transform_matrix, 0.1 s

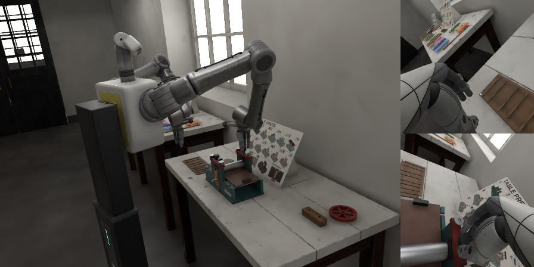R 551 -146 203, 0 1 -100, 75 66 0, 22, tips 15 30 134, 25 66 135, 7 71 136, -11 64 132. L 453 280 162, 0 0 -100, -51 -86 0, 38, tips 14 -24 134, 25 -78 136, 6 -78 136, -11 -78 131. Base. Camera -517 -1253 794, 56 77 -31, 78 -61 -11
right matrix: -0.663 0.748 -0.002 0.551 0.748 0.663 0.007 -0.146 0.007 0.003 -1.000 0.203; gripper: 0.022; thumb: 0.015 0.030 0.134; index: 0.025 0.066 0.135; middle: 0.007 0.071 0.136; ring: -0.011 0.064 0.132
left matrix: 0.859 -0.511 0.005 0.453 -0.511 -0.859 -0.001 0.280 0.004 -0.002 -1.000 0.162; gripper: 0.038; thumb: 0.014 -0.024 0.134; index: 0.025 -0.078 0.136; middle: 0.006 -0.078 0.136; ring: -0.011 -0.078 0.131
base: 0.000 0.000 0.000

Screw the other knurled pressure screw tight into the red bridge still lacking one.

right matrix: -0.610 0.793 -0.003 0.554 0.793 0.610 0.007 -0.148 0.007 0.002 -1.000 0.203; gripper: 0.007; thumb: 0.016 0.050 0.128; index: 0.023 0.058 0.132; middle: 0.006 0.061 0.132
left matrix: 0.859 -0.511 0.004 0.453 -0.511 -0.859 -0.001 0.279 0.004 -0.002 -1.000 0.162; middle: 0.007 -0.078 0.135; ring: -0.011 -0.079 0.131
